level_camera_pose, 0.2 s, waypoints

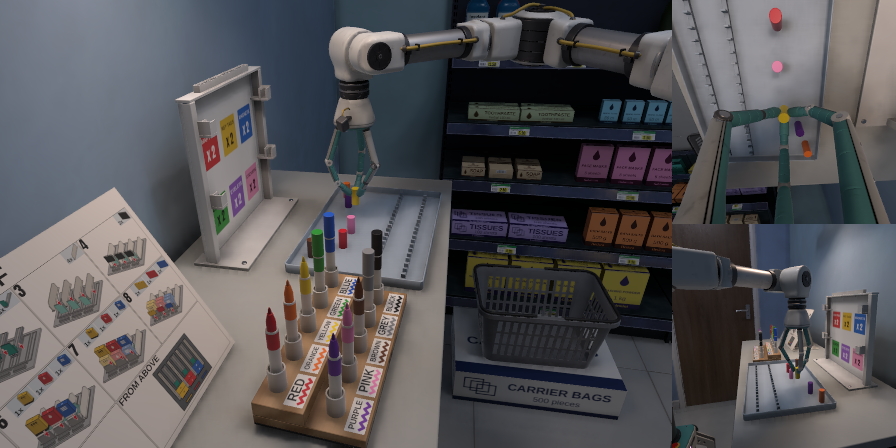R 30 419 954, 0 100 0, -67 0 74, 11, tips 0 -12 198, 10 6 198, -10 6 198. Base. Camera 487, -1 46 89, 100 3 0
R507605488500600500433500574011t500500500i500500500m500500500 B500500500

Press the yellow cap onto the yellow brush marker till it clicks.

R505596476500600500433500574010t500518493i478487489m522487489
